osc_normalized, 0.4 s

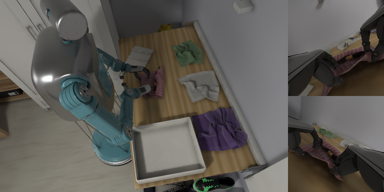R 344 47 807, 12 40 -91, 97 13 19, 0, tips 14 38 125, 21 48 125, 5 50 124. L 352 161 805, 38 -25 -89, -93 -10 -37, 34, tips 14 -22 124, 21 -71 125, 4 -71 125. Base. Camera 305 -713 1915, 1 55 -84, 98 -18 -11

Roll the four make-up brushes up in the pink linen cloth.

[0.000, 0.000, 0.000, 0.000, 0.000, 0.000, 1.00, 0.000, 0.000, 0.000, 0.000, 0.000, 0.000, 0.000, 0.000, 0.000, -0.003, 0.089, 0.002, 0.068, 0.004, -0.003, 0.30, 0.000, 0.000, 0.000, 0.000, 0.000, 0.000, 0.000, 0.000, 0.000, 0.000, 0.000, 0.000]
